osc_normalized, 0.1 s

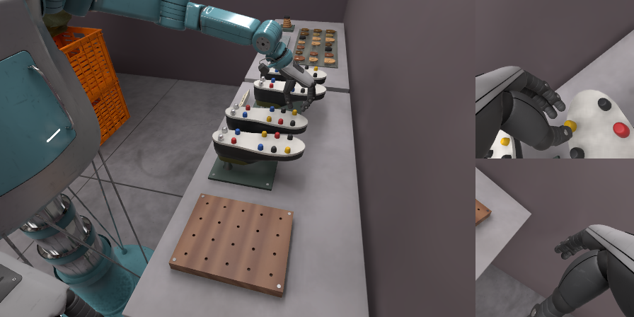R 407 -196 240, 0 0 -100, 100 0 0, 96, tips 15 -12 123, 21 106 124, 4 106 125. L 547 520 137, 0 0 -100, -98 -20 0, 22, tips 15 -29 124, 24 -66 126, 6 -66 126. Base. Camera 627 -218 586, -26 68 -68, 94 34 -1

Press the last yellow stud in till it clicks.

[0.000, 0.000, 0.000, 0.000, 0.000, 0.000, -1.00, 0.000, 0.000, 0.000, 0.000, 0.000, 0.000, 0.000, 0.000, 0.000, 0.040, 0.007, -0.007, 0.000, 0.000, 0.000, 0.53, 0.000, 0.000, 0.000, 0.000, 0.000, 0.000, 0.000, 0.000, 0.000, 0.000, 0.000, 0.000]
